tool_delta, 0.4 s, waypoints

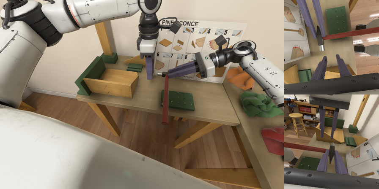R 144 311 375, -85 50 14, 16 0 99, 20. L 41 301 362, 9 100 -1, -19 1 -98, 35. Base. Head 20 52. Camera 415, 0 79 62, 100 0 0

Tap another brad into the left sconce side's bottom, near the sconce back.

R462500398500501501480 L589547512500531500484 B500500500 E499500
